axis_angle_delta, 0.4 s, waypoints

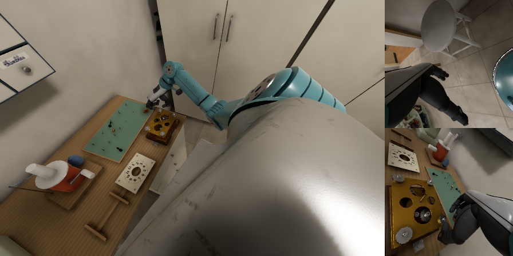R 511 -349 852, 0 0 -100, 65 76 0, 18, tips 17 24 106, 17 71 108, 6 44 74. L 103 306 611, -63 -10 -77, -52 -68 51, 96, tips 15 12 123, 21 -106 124, 4 -106 125. Base. Camera 104 -59 1362, 31 -46 -83, -83 -56 0

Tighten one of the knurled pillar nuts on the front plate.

right position: 0.0 0.0 -1.9; gripper: 1.4; thumb: 0.0 0.3 -0.1; index: 0.0 -0.4 -0.1; middle: 0.0 0.0 -0.1
left position: 0.0 0.0 0.0
base: 0.0 0.0 0.0
